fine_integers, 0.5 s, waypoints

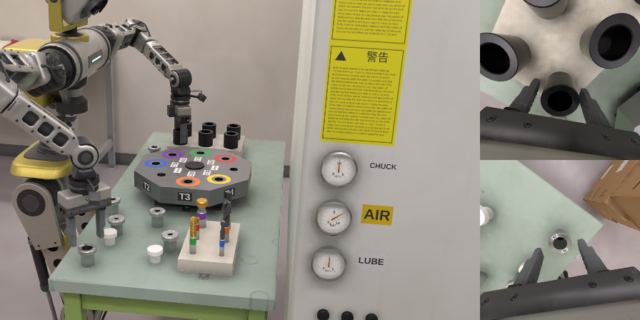R 214 -416 76, 0 0 -100, -68 -73 0, 60. L 285 355 70, 0 0 -100, 43 -90 0, 68. Base. Camera 668 -1637 767, -8 93 -36, 99 10 5
21394,-41632,7585,-29239,11487,29,5965,28516,35512,7041,-30638,-6941,-74,6754,0,0,0

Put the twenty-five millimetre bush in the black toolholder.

21392,-41630,7579,-29239,11487,33,5965,28527,35514,6913,-30640,-6942,-95,4115,2,3,3
